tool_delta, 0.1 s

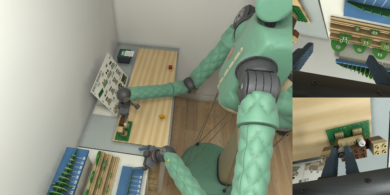R -139 1177 836, 0 100 1, -15 1 -99, 15. L -55 1162 525, -74 64 18, -24 0 -97, 110. Base. Camera 2112, -1 77 64, 100 1 0

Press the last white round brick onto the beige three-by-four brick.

R500500506500500500485 L500500500 B500500500
